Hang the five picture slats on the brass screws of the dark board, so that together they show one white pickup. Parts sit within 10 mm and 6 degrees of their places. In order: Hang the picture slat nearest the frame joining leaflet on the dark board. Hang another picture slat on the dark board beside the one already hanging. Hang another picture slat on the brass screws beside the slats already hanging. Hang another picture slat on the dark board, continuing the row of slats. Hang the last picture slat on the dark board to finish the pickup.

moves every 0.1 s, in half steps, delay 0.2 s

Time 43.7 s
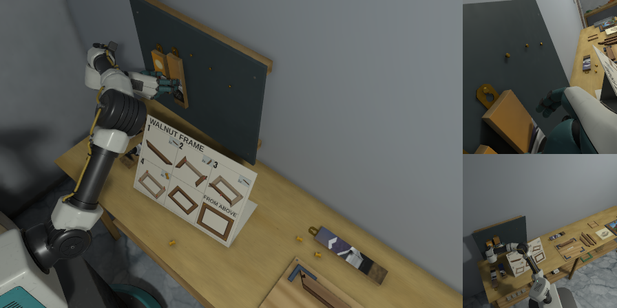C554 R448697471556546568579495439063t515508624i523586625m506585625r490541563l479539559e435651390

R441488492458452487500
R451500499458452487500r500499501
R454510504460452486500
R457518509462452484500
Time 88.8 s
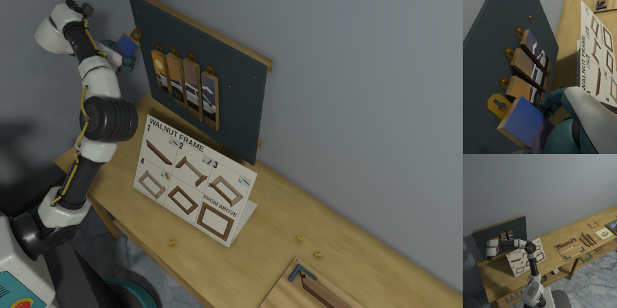C554 R421666467515551585573552455051t514513624i524579625m506579626r490543556l478542551e435639374

R499496496
B497500496
B491502484
B483504467
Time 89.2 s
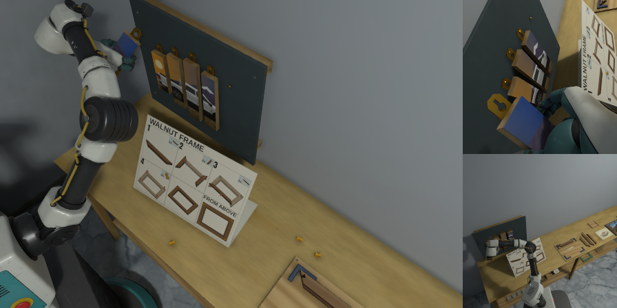C554 R421666467516550585573552456051t514513624i524579625m506579626r490543556l478542551e435639374

B475507451
B469508440
B466509434
B467509434
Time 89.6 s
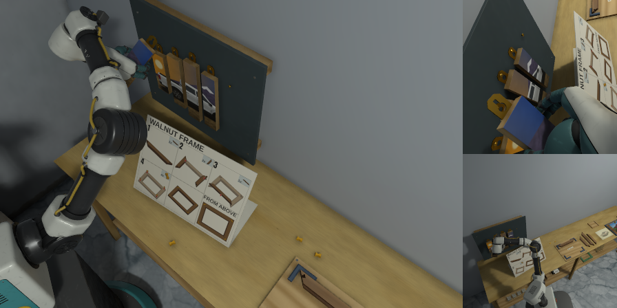C554 R437666456523550583569552449051t514513624i524579625m506579626r490543556l478542551e444640361

B470509439
B476507451
B483505466
B492502484
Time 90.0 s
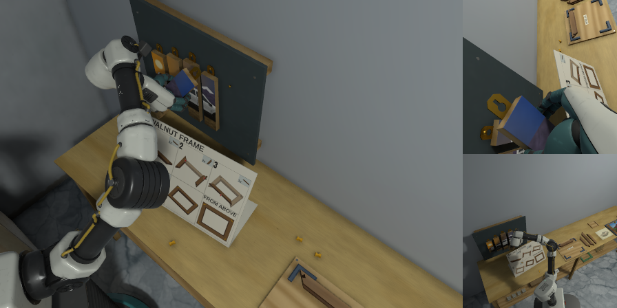C554 R469666424538550578558552438051t514513624i524579625m506579626r490543556l478542551e457639331

hold
hold
hold
hold
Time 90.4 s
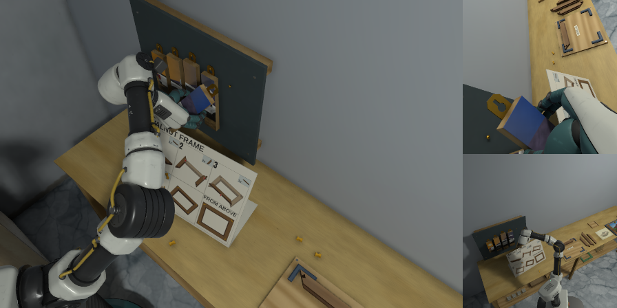C554 R478666413543550575554552434051t514513624i524579625m506579626r490543556l478542551e460639321

hold
hold
hold
hold
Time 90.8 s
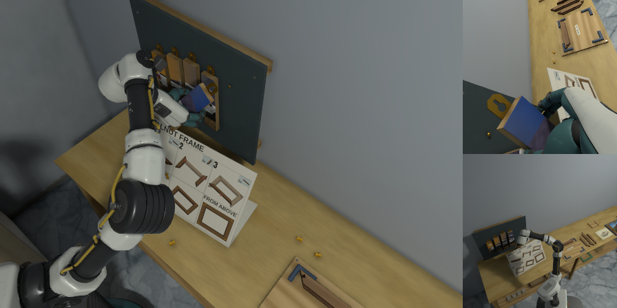C554 R478666414543550575554552434051t514513624i524579625m506579626r490543556l478542551e460639321

R519494504506502489500
R544494513510504473500t502521497i498492499m500486496
R559506528508502461500
R558524542500500455500
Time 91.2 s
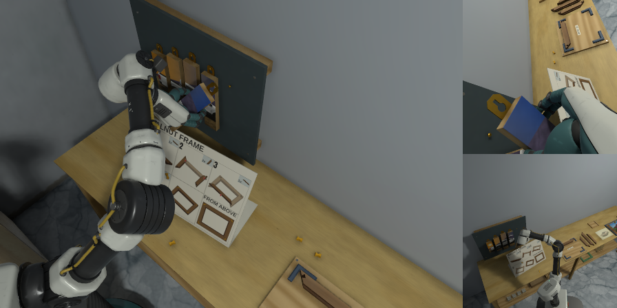C554 R479666414545549575555552434051t514513624i524579625m506579626r490543556l478542551e460640321

R550552548493500450500
R537576545487500450500
R522590536483500452500
R514590528482498457500
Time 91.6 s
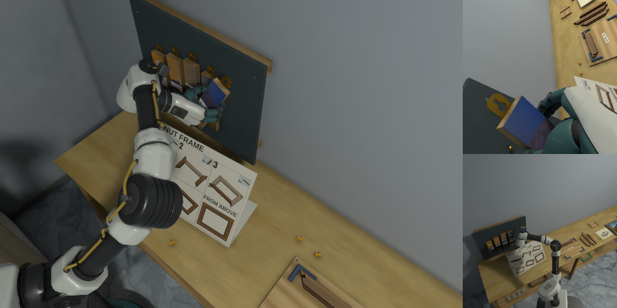C554 R492671422557532576567534435051t515513624i523579625m506578625r490543556l478542551e463644328

R506578517486498464500
R502558508490496474500
R498530502495498485500
hold
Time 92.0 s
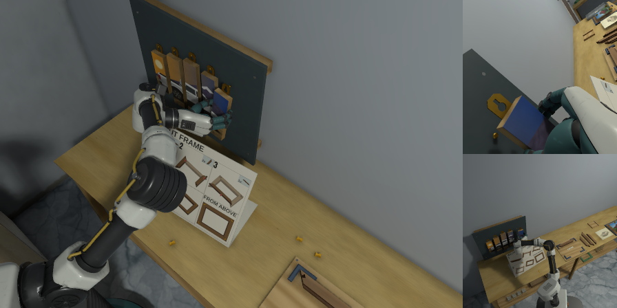C554 R496689429564522573574505433051t515513624i523579625m506578625r490543556l478542551e463651341

R499496496
hold
hold
hold
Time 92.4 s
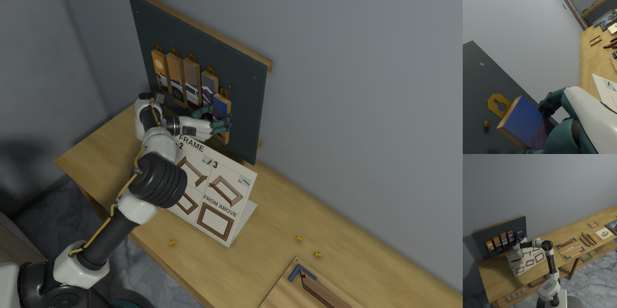C554 R496693429565520573575499434051t515513624i523579625m506578625r490543556l478542551e463653344

hold
R498496498
hold
hold
R500494498
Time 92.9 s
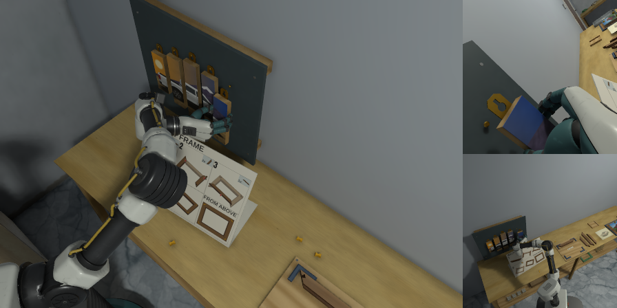C554 R496693429565520573575499434051t515513624i523579625m506578625r490543556l478542551e463653344

hold
hold
R500502518498500498500
R502506538494500499500t500521496
R507506543
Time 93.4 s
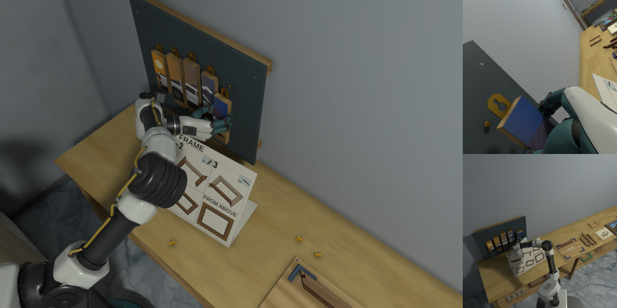C554 R496693430565520573575499434051t515513624i523579625m506578625r490543556l478542551e463653344

R511500530
R514496517
R513494512
R510494510
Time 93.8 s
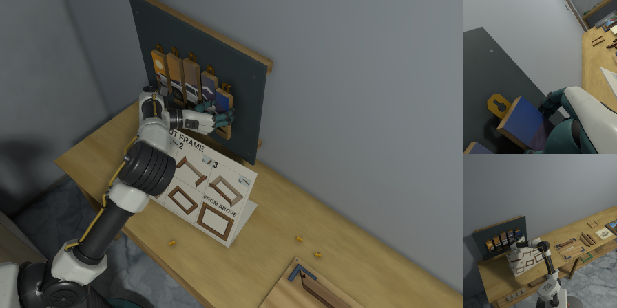C554 R497695437565522573575497434051t514513624i523579625m506578625r490543556l478542551e457652351

R508496510
R506496507
hold
hold
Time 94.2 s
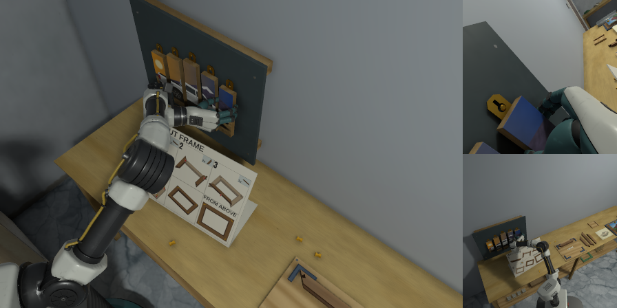C554 R500694440565522573575497434051t514513624i523579625m506578625r490543556l478542551e455653353

hold
hold
R499496494
hold
R499500494
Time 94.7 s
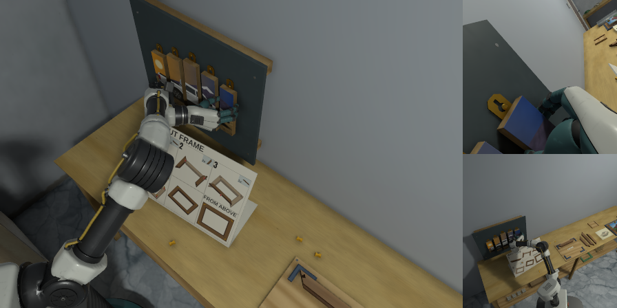C554 R501694441565522573575497434051t514513624i523579625m506578625r490543556l478542551e455653353

R499504496
R497510497
R497512497
R497510497
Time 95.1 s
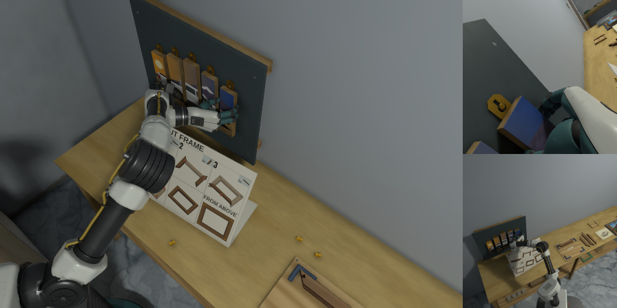C554 R501695440565522573575497434051t514513624i523579625m506578625r490543556l478542551e456653353

R499508496
hold
hold
hold
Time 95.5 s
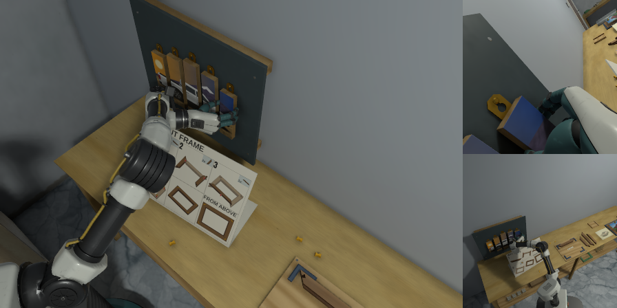C554 R501698440565522573575497434051t514513624i523579625m506578625r490543556l478542551e456654354

Rt501511499i500496500m500493498
Rt499500500i500499500m500499500
Rt500498500i500502500m500502500
Rt500496500i500504500m500504500
Rt500495500i500507500m500508500r500499502l500499501
R498496498t500497500i500505500m500506500r500496504l501498505
Rr500499505l500499504
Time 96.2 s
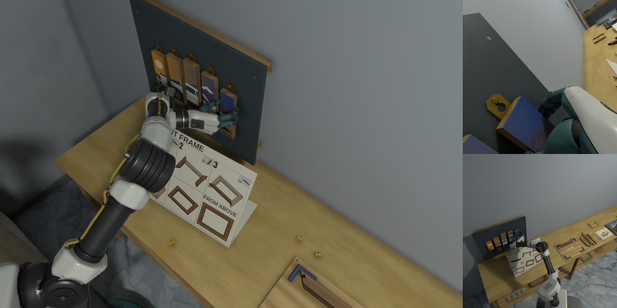C554 R501699440565522573575497434056t514510624i523581625m507581625r490543556l478542551e456654354

Ri501501500r500499503l501498504
R494492491t501501500i501500500r500501504l501499504
R486488483l501499504
R477478470r500501503
